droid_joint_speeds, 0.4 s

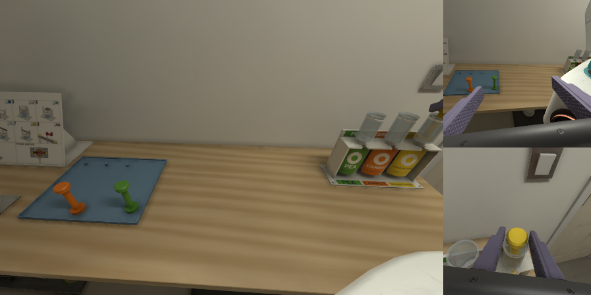R joints 112 118 -80 84 -117 64 13, 260 -872 1148, 51 -64 -58, -78 -62 0, 44. L joints 121 128 -36 130 -18 87 12, 150 273 1325, 68 -65 -34, -61 -76 25, 128. Torso joints 384. Base. Head -29 36. Camera 146 -42 1369, 71 -39 -59, -48 -87 0

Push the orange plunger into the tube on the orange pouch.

[0.00, 0.00, 0.02, 0.00, 0.00, 0.02, 0.00, 0.61, 0.00, 0.00, 0.00, 0.00, 0.00, 0.00, 0.00, 0.00, 0.000, 0.000, 0.000, 0.000, 0.00, 0.00]
